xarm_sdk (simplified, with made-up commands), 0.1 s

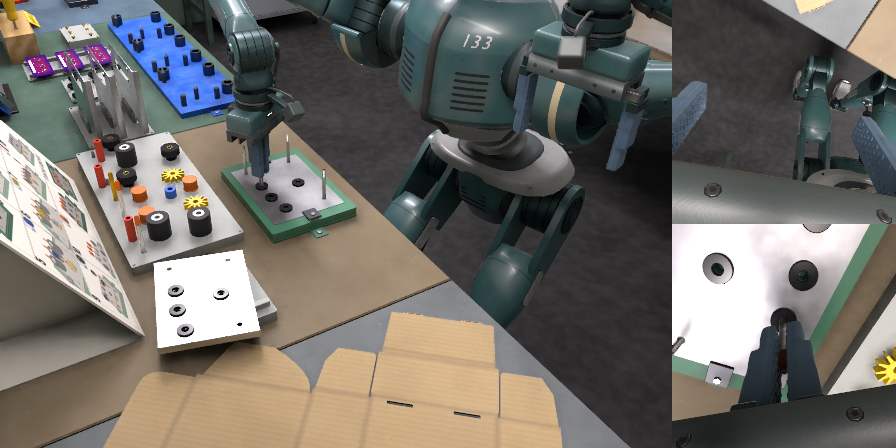R 383 -169 61, 0 0 -100, 94 34 0, 6. L 308 319 284, 0 0 -100, 0 -100 0, 110. Base. Camera 970 606 657, -57 -57 -60, -71 70 0
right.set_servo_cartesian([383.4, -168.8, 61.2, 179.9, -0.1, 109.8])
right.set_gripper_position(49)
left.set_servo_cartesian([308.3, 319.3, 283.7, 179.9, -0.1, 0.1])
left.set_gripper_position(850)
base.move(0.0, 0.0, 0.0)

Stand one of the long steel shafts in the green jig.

right.set_servo_cartesian([383.4, -168.8, 60.2, 179.9, -0.1, 109.8])
right.set_gripper_position(163)
left.set_servo_cartesian([308.5, 319.2, 283.5, 179.9, -0.1, 0.1])
base.move(-0.1, 0.0, 0.0)
